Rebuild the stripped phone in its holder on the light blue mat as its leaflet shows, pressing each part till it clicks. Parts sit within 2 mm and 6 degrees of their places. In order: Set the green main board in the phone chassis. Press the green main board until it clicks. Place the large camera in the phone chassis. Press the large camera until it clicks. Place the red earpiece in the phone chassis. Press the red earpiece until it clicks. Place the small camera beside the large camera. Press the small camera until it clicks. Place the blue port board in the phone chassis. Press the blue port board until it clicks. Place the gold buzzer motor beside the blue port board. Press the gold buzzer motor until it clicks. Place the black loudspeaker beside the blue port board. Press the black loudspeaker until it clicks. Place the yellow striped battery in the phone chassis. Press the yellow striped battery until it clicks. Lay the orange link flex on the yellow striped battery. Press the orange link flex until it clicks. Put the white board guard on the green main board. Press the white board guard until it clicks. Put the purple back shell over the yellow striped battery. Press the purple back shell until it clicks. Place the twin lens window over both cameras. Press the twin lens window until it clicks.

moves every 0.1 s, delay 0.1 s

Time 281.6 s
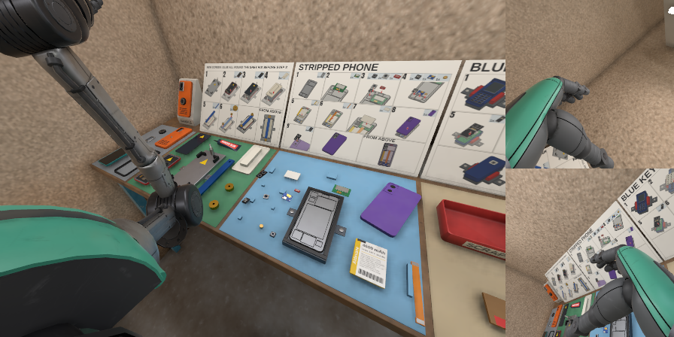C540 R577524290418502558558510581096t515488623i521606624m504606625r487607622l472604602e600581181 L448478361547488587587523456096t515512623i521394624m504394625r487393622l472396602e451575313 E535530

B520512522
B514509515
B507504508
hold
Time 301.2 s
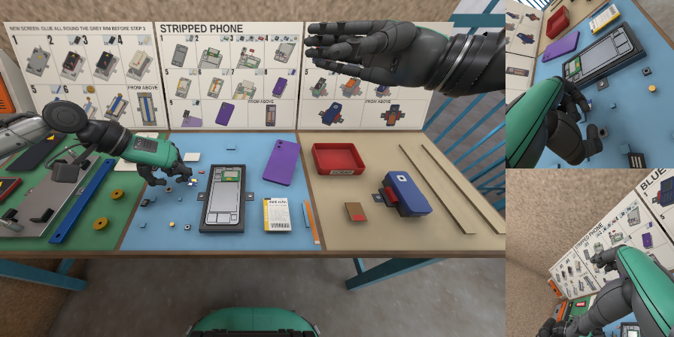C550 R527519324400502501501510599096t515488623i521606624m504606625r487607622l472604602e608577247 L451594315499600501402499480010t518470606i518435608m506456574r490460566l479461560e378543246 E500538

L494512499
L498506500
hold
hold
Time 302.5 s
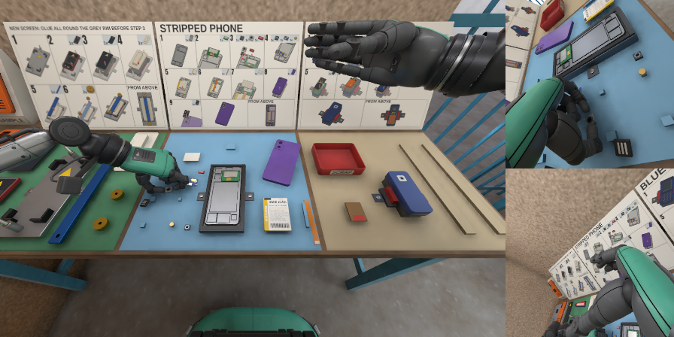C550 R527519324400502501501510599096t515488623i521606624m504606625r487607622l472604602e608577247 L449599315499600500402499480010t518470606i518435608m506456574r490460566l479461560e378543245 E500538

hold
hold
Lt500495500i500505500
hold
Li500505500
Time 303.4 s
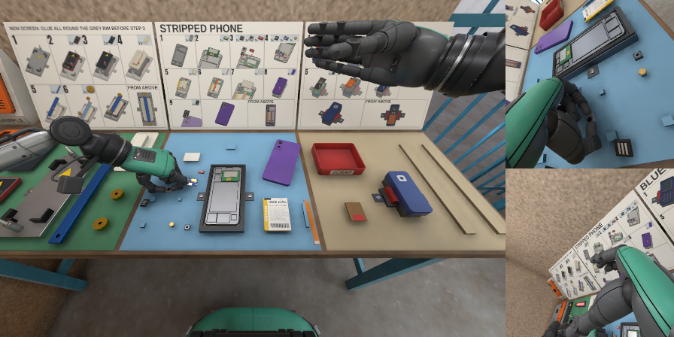C550 R527519324400502501501510599096t515488623i521606624m504606625r487607622l472604602e608577247 L449599315498600500402499480004t517468606i518441607m506456574r490460566l478461559e378543245 E500538

Li501504499
Lt501496499m500500497r500500497l501500497
Lt501496498i501506498m500500497r500500497l500500498
Lt501494498i501507497m500500497r500500497l500500498
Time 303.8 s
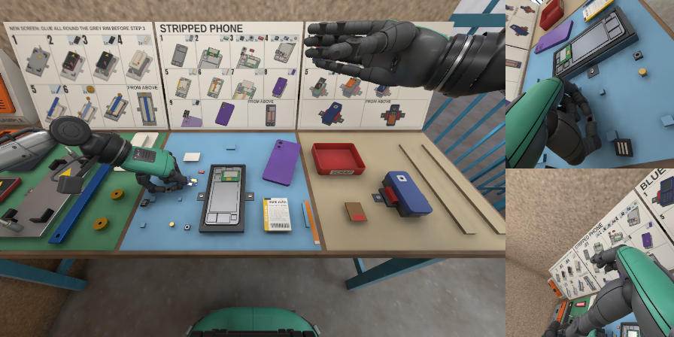C550 R527519324400502501501510599096t515488623i521606624m504606625r487607622l472604602e608577247 L449599315499600500402499480003t518467606i519441608m506456570r490460562l479461556e378543245 E500538

L500499499t500494497m500500497r500500497l500500498
L501496500
L503491501m500500497r500499498l500499498
L507485503
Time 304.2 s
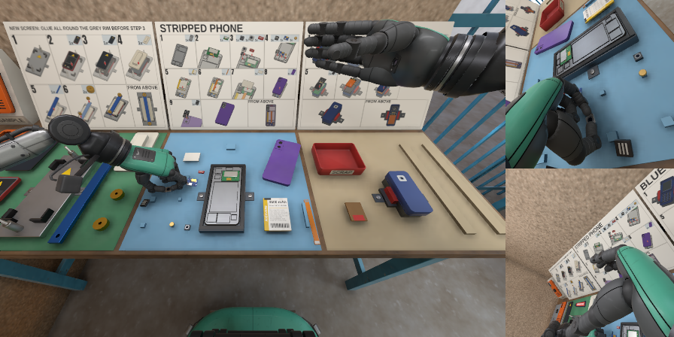C550 R527519324400502501501510599096t515488623i521606624m504606625r487607622l472604602e608577247 L449598315498600500402499480003t518467606i518441608m506456567r491460559l479461554e378543245 E500538

L515481505500502500500m500500497r499499498l500499498
L524481509500504500500
L532484512500506500500
L538488515500508500500m500499499r500498499l500499499
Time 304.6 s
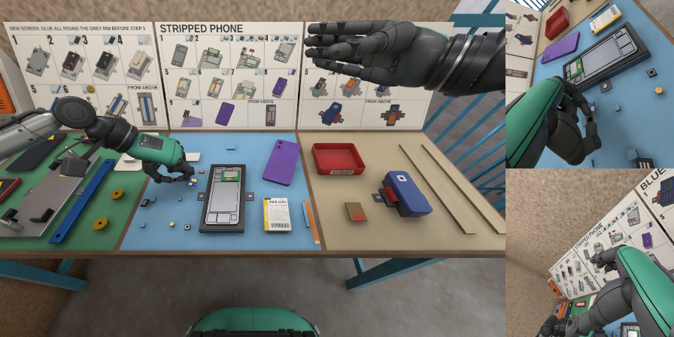C550 R527519324400502501501510599096t515488623i521606624m504606625r487607622l472604602e608577247 L457591318499600500401499483003t518467606i518441608m506456564r490459557l478459552e380545250 E500538

L540493516500508500500e525511538
L539498515500508500500
L534502513501507500500
L528505510501505499500
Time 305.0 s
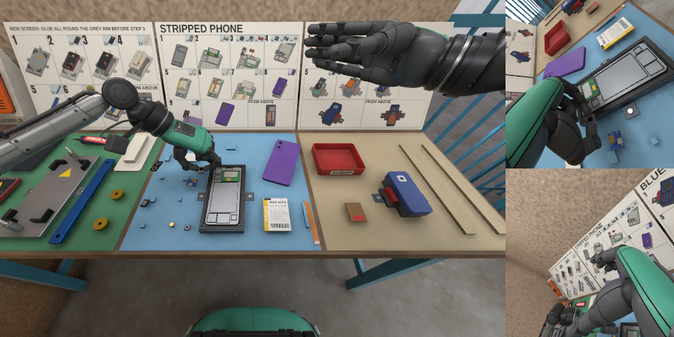C550 R527519324400502501501510599096t515488623i521606624m504606625r487607622l472604602e608577247 L473589324498600500400498495004t518467606i518441608m506455563r490457556l478458551e390550265 E500538

L519507507500503500500
L510507504500501500500
L504505502
hold
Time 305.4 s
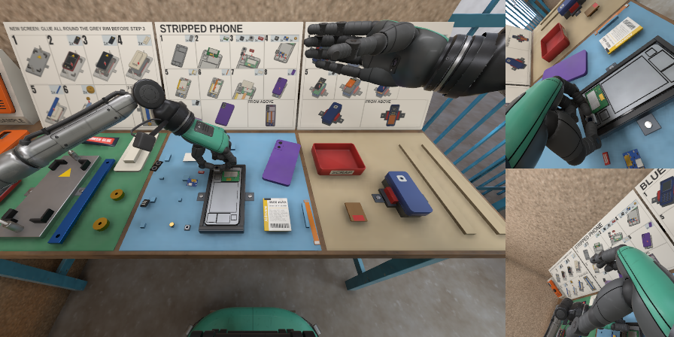C550 R527519324400502501501510599096t515488623i521606624m504606625r487607622l472604602e608577247 L480592327498600500400498499004t518467606i518441608m506455563r490457556l478458551e397553272 E500538

L500501500
hold
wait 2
L501501500500499500500
L501503500500498500500
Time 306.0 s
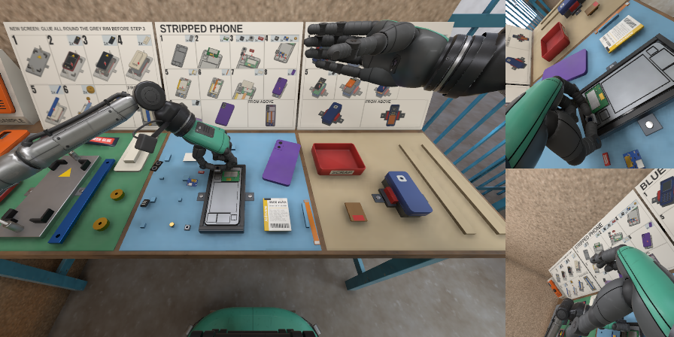C550 R527519324400502501501510599096t515488623i521606624m504606625r487607622l472604602e608577247 L480593327499600500400499498004t518467606i518441608m506455563r490457556l478458551e397553272 E500538

L501504500
L500503500
L500502500
hold
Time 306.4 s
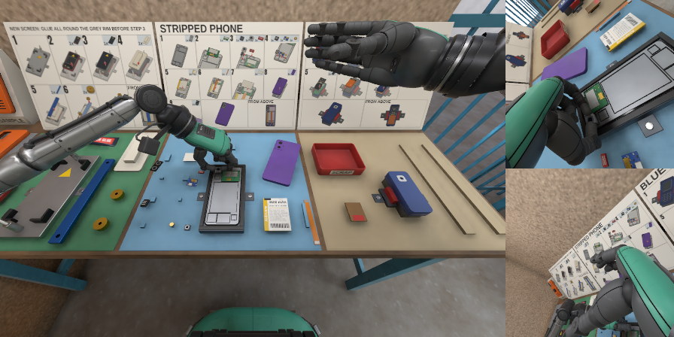C550 R527519324400502501501510599096t515488623i521606624m504606625r487607622l472604602e608577247 L480594327498600500400498497004t518467606i518441608m506455563r490457556l478458551e397554272 E500538

L500501500
hold
hold
L500500500t500497498i500504498
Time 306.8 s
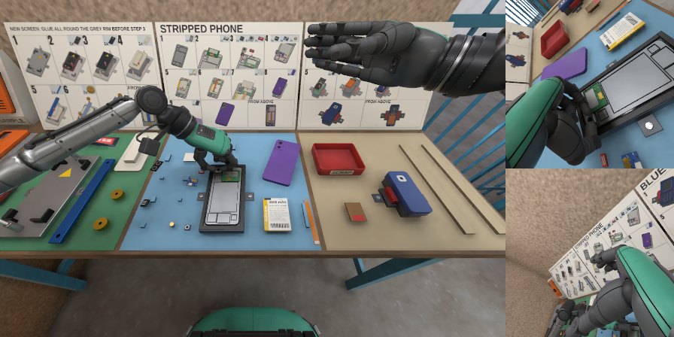C550 R527519324400502501501510599096t515488623i521606624m504606625r487607622l472604602e608577247 L480594327499600500400499497004t518467606i518441608m506455563r490457556l478458551e397554272 E500538

Lt500500501i500501500
Lt500501500i500499500
Lt500502500i500498500
L500498500t500503500i500497500
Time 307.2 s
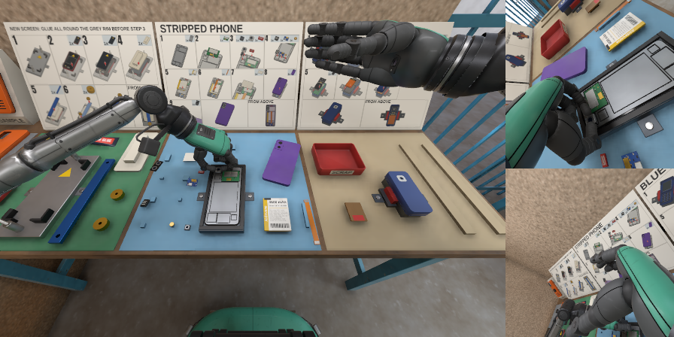C550 R527519324400502501501510599096t515488623i521606624m504606625r487607622l472604602e608577247 L480594327498600500400498497005t518468607i518441608m506455563r490457556l478458551e397554272 E500538

L500495499t500503500i500496500
L500494499i500496500m500500502r500501501l500501501
L500495500i499497500m500501505r500503503
L500497500m500500506r500502506l501502505
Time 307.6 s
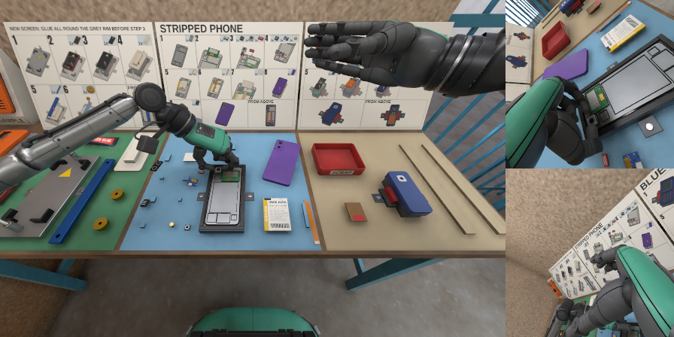C550 R527519324400502501501510599096t515488623i521606624m504606625r487607622l472604602e608577247 L480593327499600500400499497010t518471606i518436608m506455564r490458557l478459551e397554272 E500538

Lm500500506l501501504
Lm500500505r500500503l501502504
Lm500501504r500500502l500500504
L500500500499500500500t500497500i501503500m500501503r500500504l500500504
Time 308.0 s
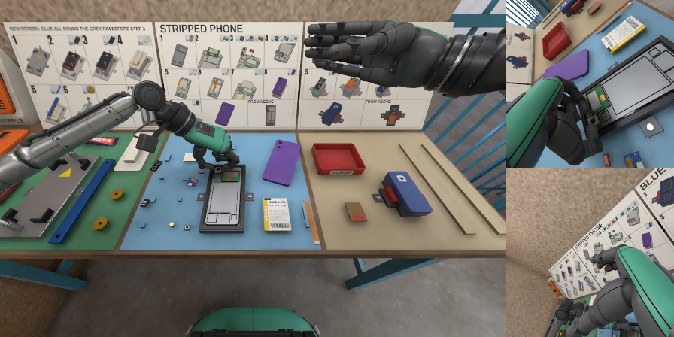C550 R527519324400502501501510599096t515488623i521606624m504606625r487607622l472604602e608577247 L480592327499600500400499497010t518471606i517435608m506456572r490460562l479461556e397553272 E500538

L500500500493500500500t500495500i501505500
L500500500487500499500i501505500
L501499501484500499500i500505500
L500499502484500499500i500505500
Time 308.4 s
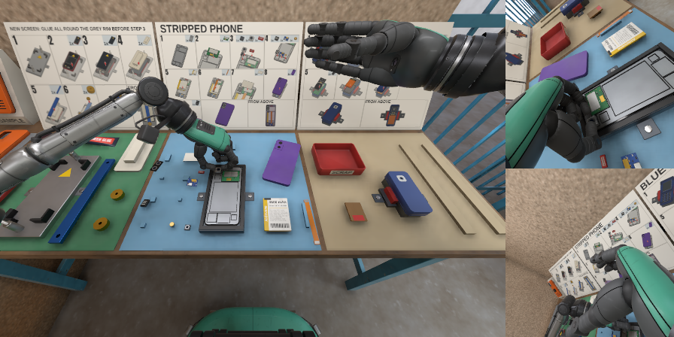C550 R527519324400502501501510599096t515488623i521606624m504606625r487607622l472604602e608577247 L480592326499599485400499497002t518466607i518441608m506457574r490460566l478461560e400554275 E500538

L500499502490500499500t500499500i501505500
L500500501496500500500t500498500i501505500
Lt500497500i501505500
L500501499t500496500
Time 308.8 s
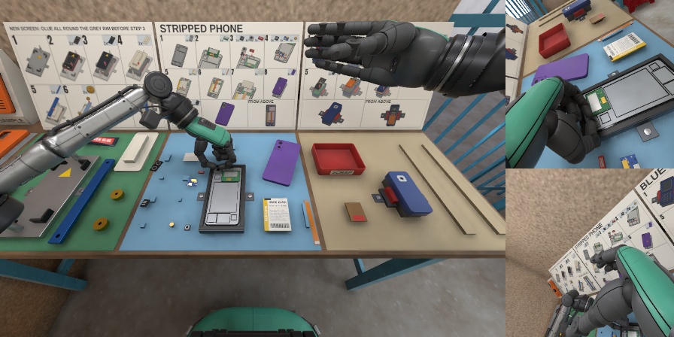C550 R527519324400502501501510599096t515488623i521606624m504606625r487607622l472604602e608577247 L480592327500597476400499497000t518464607i519447608m507457574r490460566l478461560e403554277 E500538

L500503499
L500506500t500496500
L500508500t500496499i500501499
L500508500t500498499
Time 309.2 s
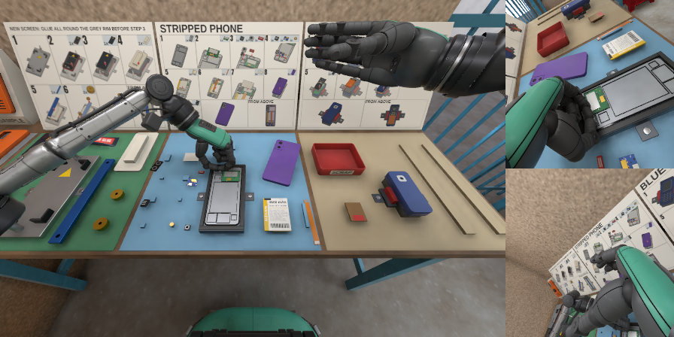C550 R527519324400502501501510599096t515488623i521606624m504606625r487607622l472604602e608577247 L480594327500597476400499497000t518461607i520448608m507457574r490460566l478461560e403555277 E500538

L500510500t500498499i500503498r500500499l500500499
L500511500t500497498i500505497m500500497r500500497l501500497
L500511500t501495498i501506497
L499509500m500500497r500500497l501499497
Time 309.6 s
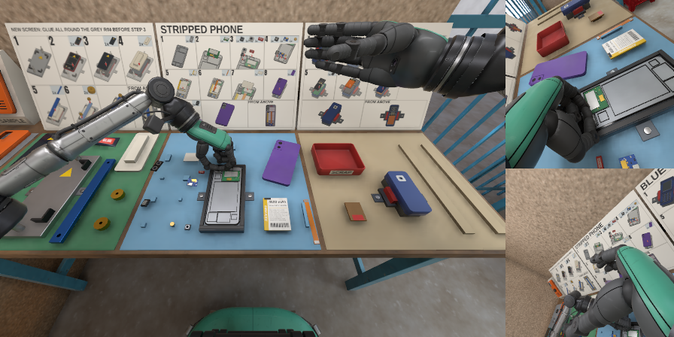C550 R527520324400502501501510599096t515488623i521606624m504606625r487607622l472604602e608577247 L480595327500597477400499497000t518461604i520449606m507457572r490460563l479461557e403556277 E500538

L499504500m500500497r500500497l501500497
L499499499m500500497r500500497l500500498e498496501
L499493499m500500497r500500497l500500498
L500489499m500500497r500499497l500500498
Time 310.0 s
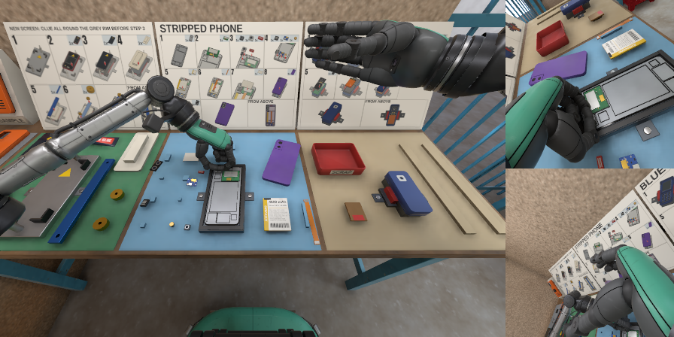C550 R527519324400502501501510599096t515488623i521606624m504606625r487607622l472604602e608576247 L480594327499597476400498497000t518460605i520450607m507457569r490460560l479460555e403555277 E500538

L500491499m500500497l500499498
Lm500500497r500499498l500499498
Lm500500497
Lm500499498r499499499l500499499
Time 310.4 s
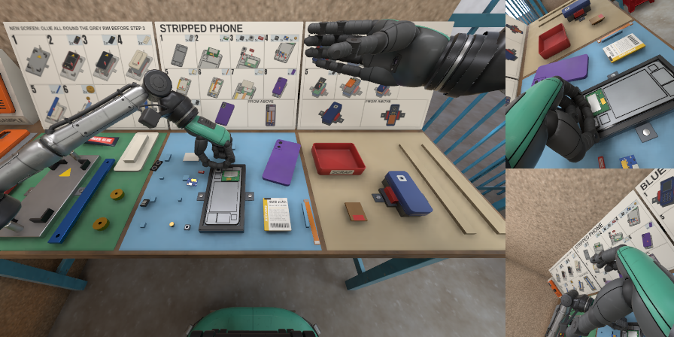C550 R527519324400502501501510599096t515488623i521606624m504606625r487607622l472604602e608576247 L480591326499597476400499497000t518460606i520450607m507457565r490459557l479459552e403553277 E500538

L500499500
L498496500500498500500t500498499i500501499m500500502r500500501l500500501
L496493501501495500500t499504500i499494501m500500506r500502503l500500503
L494492501502489501500t499507501i498489501r500501506l501502506
L494494500502483502500t500507502m500500506l500501504
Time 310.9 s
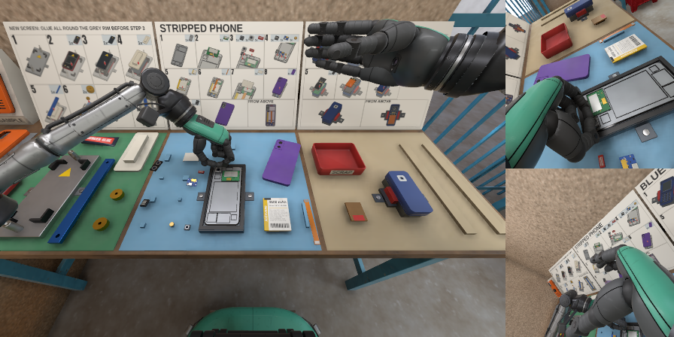C550 R527519324400502501501510599096t515488623i521606624m504606625r487607622l472604602e608576247 L479590327500597477400499492000t518462606i519446607m507456567r490460559l478459554e400552275 E500538

L493497500503477504500t500504500i499494500m500500506r500500503
L492498500504472504500t500502500m500501504r500500502l500500502
L491499500505469504500m499500502r500500502
L491500500505468504500r500500502
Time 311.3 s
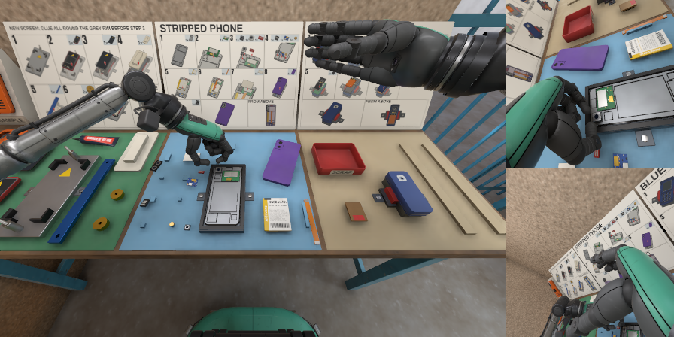C550 R527519324400502501501510599096t515488623i521606624m504606625r487607622l472604602e608576247 L477588327502598482407495463005t517467606i518438608m507457573r490460563l478460557e394551270 E500538

L492501500504468504500m500500501r500500502
L493502501504468504500l501501501
L493504501505468504500
L493505501505468504500
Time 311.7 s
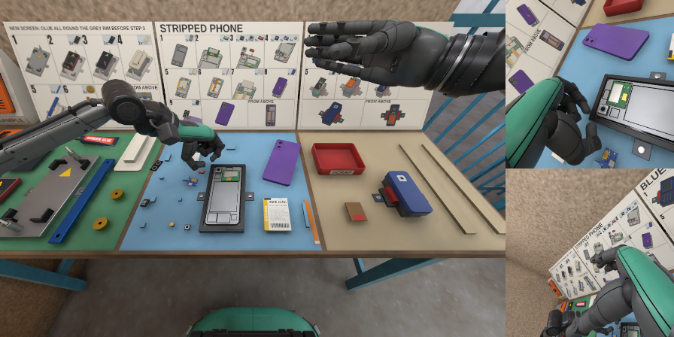C550 R527519324400502501501510599096t515488623i521606624m504606625r487607622l472604602e608577247 L473589328503600491437495422006t517468607i518438608m506457574r490460566l479461559e388548263 E500538

L492506501504469504500t500499500e501500501
L492508501504470504500
L493511502504475504500
L494515501503481503500
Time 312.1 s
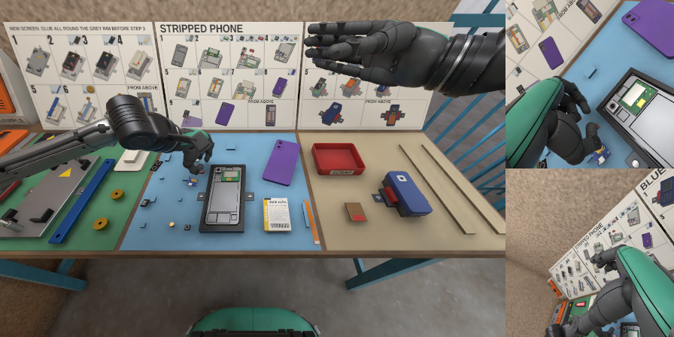C550 R527519324400502501501510599096t515488623i521606624m504606625r487607622l472604602e608577247 L470592329501600499475499403005t517467607i518438608m506457574r490460566l479461560e389550264 E500538

L496515501501489502500
L497513500
L499508500
hold
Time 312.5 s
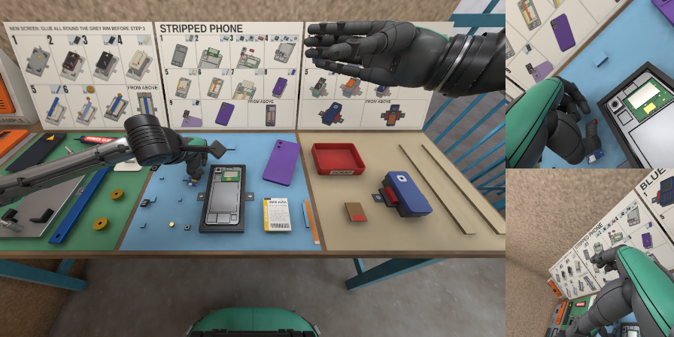C550 R527519324400502501501510599096t515488623i521606624m504606625r487607622l472604602e608577247 L468597329499600500489500401005t517467606i518438608m506457574r490460566l479461560e390552264 E500538

hold
hold
L498501501500501499500
L496503502
L496504502
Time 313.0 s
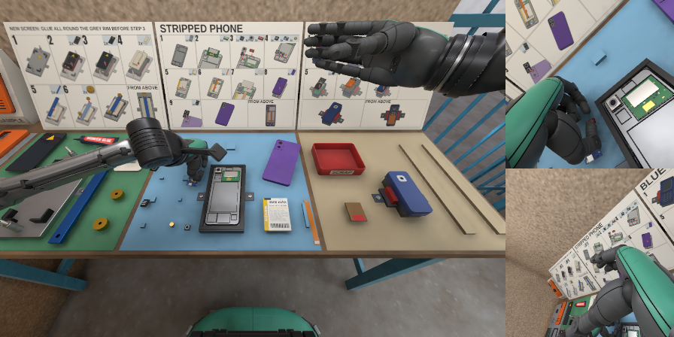C550 R527519324400502501501510599096t515488623i521606624m504606625r487607622l472604602e608577247 L468598329499600500488500401005t517467606i518438608m506457574r490460566l479461560e390552264 E500538

L498503501
L499502500
L500502499
hold
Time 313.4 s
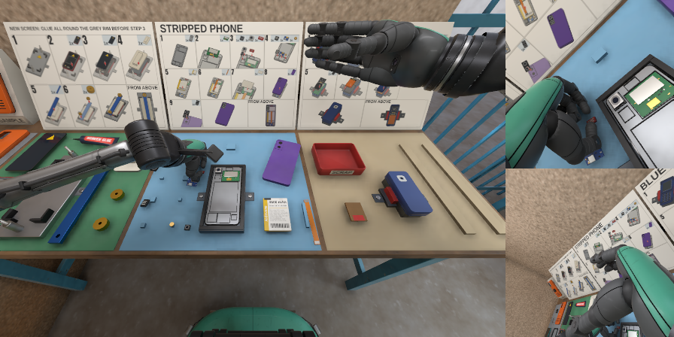C550 R527519324400502501501510599096t515488623i521606624m504606625r487607622l472604602e608577247 L467599330499600500487500401005t517467606i518438608m506457574r490460566l479461560e389552263 E500538

hold
hold
Lt500496500i500504500
hold
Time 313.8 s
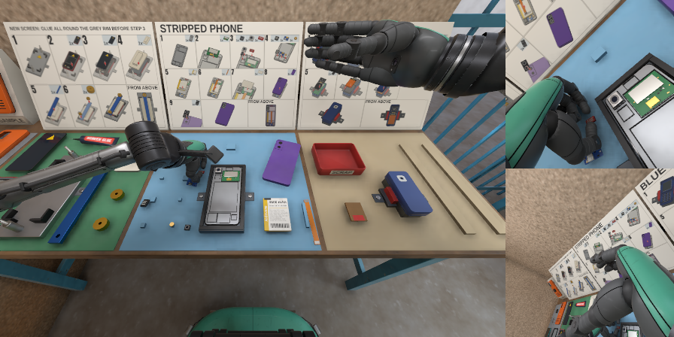C550 R527519324400502501501510599096t515488623i521606624m504606625r487607622l472604602e608577247 L467600330499600500487500401005t517467606i518438608m506457574r490460566l479461560e389552263 E500538

Li500504500
Lt500498500i500504500
Li500504500
Lt500499500i500504500
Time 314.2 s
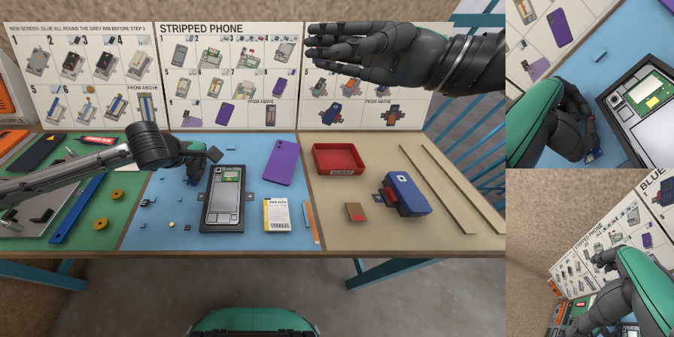C550 R527519324400502501501510599096t515488623i521606624m504606625r487607622l472604602e608577247 L467599330499600500487500401000t517463607i518443608m506457574r490460566l479461560e389552263 E500538

Lt500501499i500501499
L500500500t501499498i501503498m500500498r500500498l500500499
Lt501498498m500500497r500500497l500500497
Lt501496498i501504498m500500497r500500497
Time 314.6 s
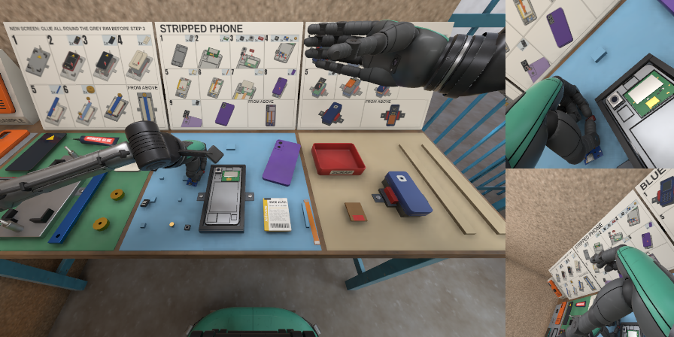C550 R527519324400502501501510599096t515488623i521606624m504606625r487607622l472604602e608577247 L467599330499600500487500401000t518464606i519445607m507457573r490460564l479461558e389552263 E500538

Lm500500497r500500497l501500497
Lt500495498i500504498m500500497r500500497
Li500505498m500500497r500500497l501499498
L500498500t500494497m500500497r500500497l500499498
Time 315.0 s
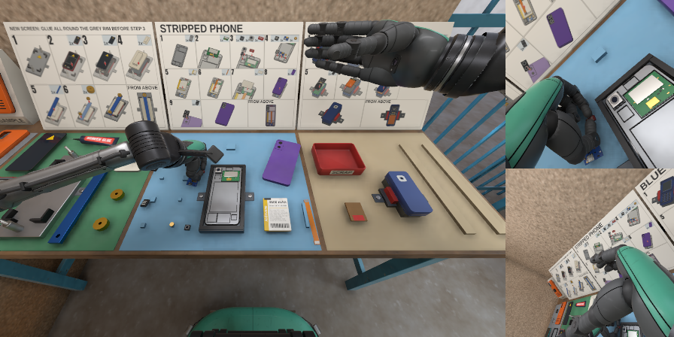C550 R527519324400502501501510599096t515488623i521606624m504606625r487607622l472604602e608577247 L467599330499600500487500401000t518464606i519445608m507457569r490460561l479461555e389552263 E500538

L500495500i501506497m500500497l500500498
L504489499t501493497m500500497r500499497l500500498
L510483499500499500500
L521481499500496500500m500499498l500499498
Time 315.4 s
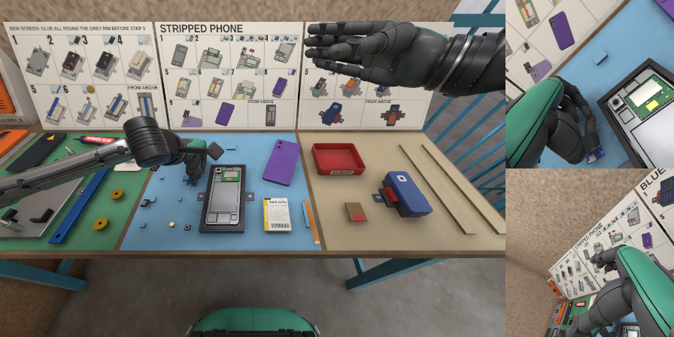C550 R527519324400502501501510599096t515488623i521606624m504606625r487607622l472604602e608577247 L469595330500600500488500401000t518463606i519445608m507457565r490460558l479460553e390552265 E500538

L533484498500492500500
L538489498500491500500m500499498r500499499l500499499e532507532
L535496499500492500500e531506527
L525502499500495501500
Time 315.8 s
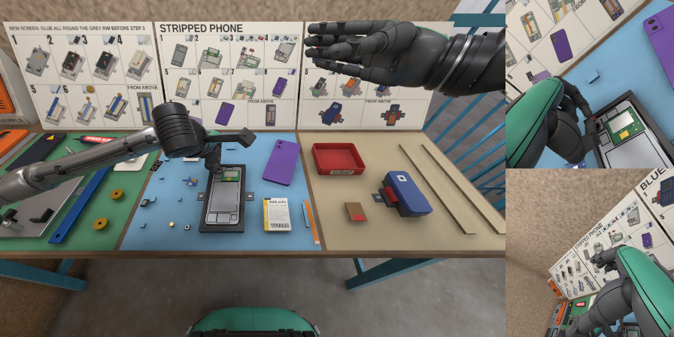C550 R527519324400502501501510599096t515488623i521606624m504606625r487607622l472604602e608576247 L482591329500600500499500400000t518463606i519445608m507455563r490459557l478459551e402554276 E500538

L515505499500497500500r499498499l500499500
L507505499
hold
hold
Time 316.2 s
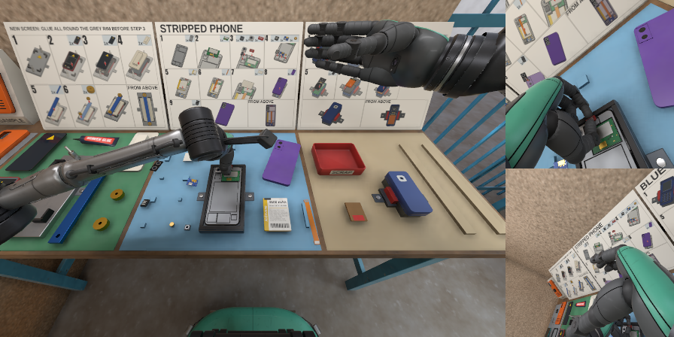C550 R527519324400502501501510599096t515488623i521606624m504606625r487607622l472604602e608577247 L487593329500600500502500400000t518463606i519445608m507455563r490457556l478458551e406556278 E500538

hold
L500501499501502500500
L499503498501503500500
L499504499
L499503500
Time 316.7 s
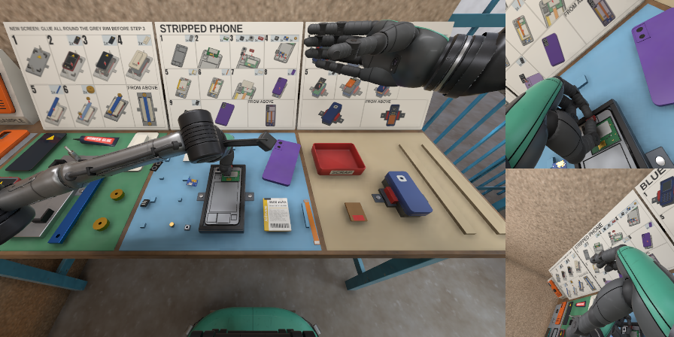C550 R527519324400502501501510599096t515488623i521606624m504606625r487607622l472604602e608577247 L487593328500600501499501400000t518463606i519445608m507455563r490457556l478458551e405556277 E500538

L500502500
L500502500
hold
hold
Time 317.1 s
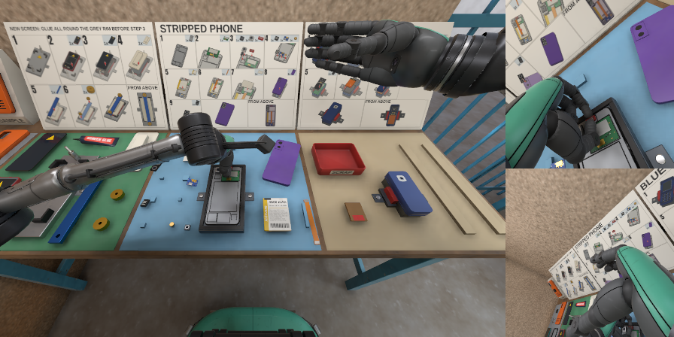C550 R527519324400502501501510599096t515488623i521606624m504606625r487607622l472604602e608577247 L487594329500600501499501400000t518463606i519445608m507455563r490457556l478458551e405557277 E500538

L500499500
L500496500
hold
L499498500
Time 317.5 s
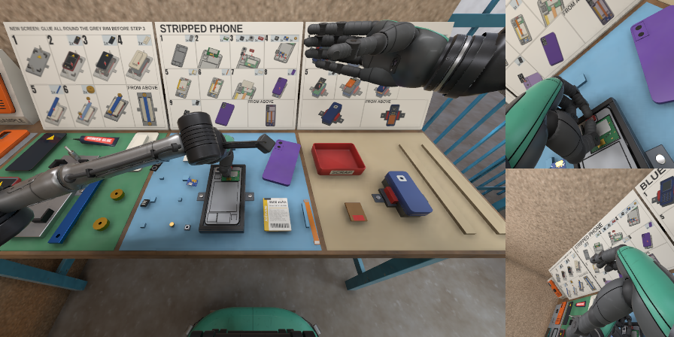C550 R527519324400502501501510599096t515488623i521606624m504606625r487607622l472604602e608577247 L486594328500600501499501400000t518463606i519445608m507455563r490457556l478458551e405557277 E500538

L499501500
L500503500
hold
hold
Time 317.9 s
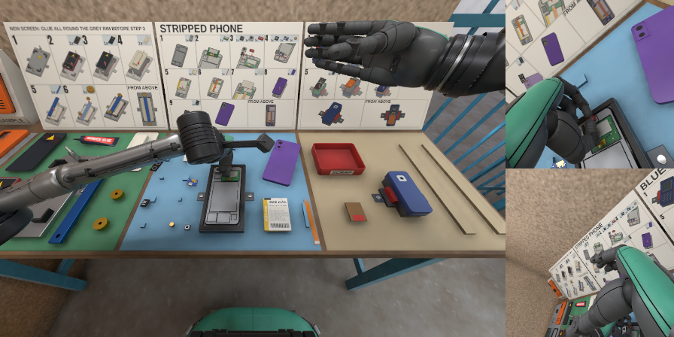C550 R527519324400502501501510599096t515488623i521606624m504606625r487607622l472604602e608577247 L486594329500600501499501400000t518464607i519445608m507455563r490457556l478458551e405557277 E500538

hold
hold
Lt500495498i501505497
Lt500498499i500502499
Lt500501500i500499500
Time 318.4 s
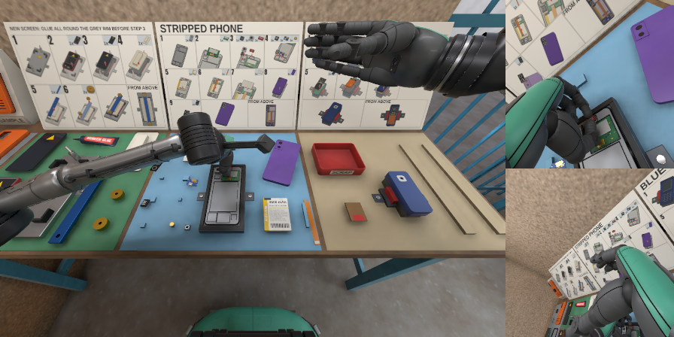C550 R527519324400502501501510599096t515488623i521606624m504606625r487607622l472604602e608577247 L486594329500600501499501400000t518464607i519445608m507455563r490457556l478458551e405557277 E500538

Lt500502500i500498500
L500498500t500503500i500497500
L500495499t500503500
L500494499t500503500i499496500m500500502r500501501l500501501
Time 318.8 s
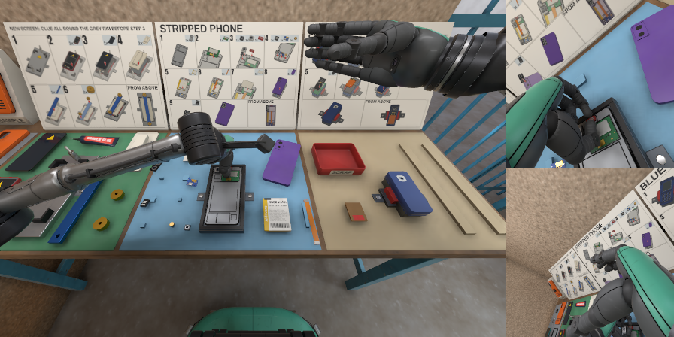C550 R527519324400502501501510599096t515488623i521606624m504606625r487607622l472604602e608577247 L486594329500600501499501400002t518466606i519442608m507455563r490457556l478458551e405556277 E500538

L500495500t500501500m500501506r500501502l500500503
L500497500r500502506l501502505
Lm500500506r500501504l501501503
Lm500500506r501503504l501502505
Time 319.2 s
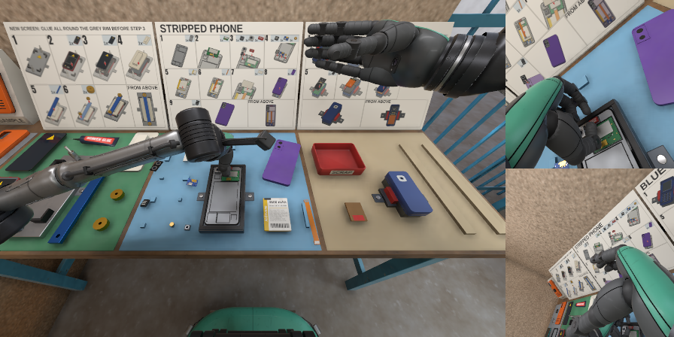C550 R527519324400502501501510599096t515488623i521606624m504606625r487607622l472604602e608577247 L486592329500600501499501400004t517467606i518439608m507456568r490459560l478460555e405556278 E500538

Lr500502503
L500500500500500499500t500497500i500503500r500500505l500501503
L500500500500500493500t500495500i501505500r500499503
L500500501500500487500i501505500
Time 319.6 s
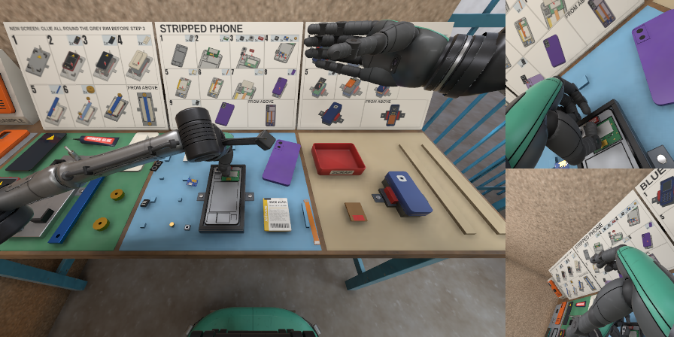C550 R527519324400502501501510599096t515488623i521606624m504606625r487607622l472604602e608577247 L487592329501600501499501400002t517466606i518440608m507456574r490460565l478461559e404556276 E500538

L499500500500500484500i501505500
L498501500500500484500i500505500
L498504500500500489500t500499500i500505499
L499506500t500498500
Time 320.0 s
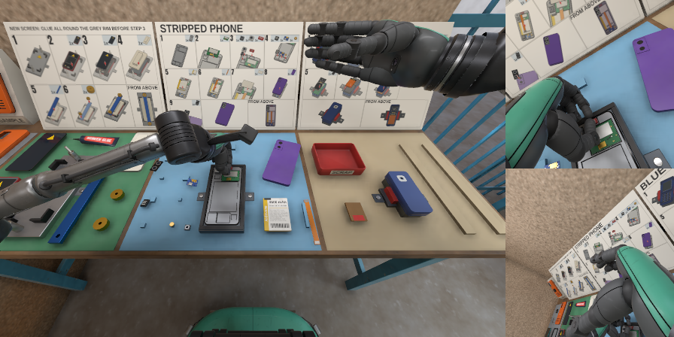C550 R527519324400502501501510599096t515488623i521606624m504606625r487607622l472604602e608577247 L487592329522597500499501400000t517462606i519447608m507456574r490460566l478461559e397558270 E500538

L500507500t500496500e498499499
L500508500t500496500i500501500
L500510501
L500512501t500499501
